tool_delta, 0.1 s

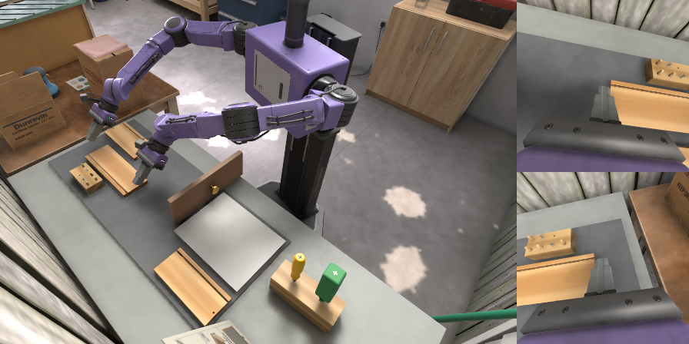R -606 793 881, -50 67 -55, -74 0 67, 0. L -375 796 673, -50 67 -55, -74 0 67, 0. Base. Camera 1624, 3 74 67, 100 -4 0

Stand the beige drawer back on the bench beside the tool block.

R481498516500500500501 L481504515500500500501 B500500500
